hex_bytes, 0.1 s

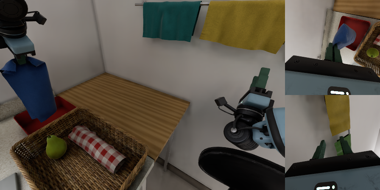R 386 187 375, 45 -61 65, -35 -79 -50, 45. L -412 146 419, -51 79 35, 65 62 -45, 3. Base. Head 10 35. Camera 1392, 0 57 82, 100 0 0

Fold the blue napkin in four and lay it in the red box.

800800800800800800980800800800800800800FFF800800800800800
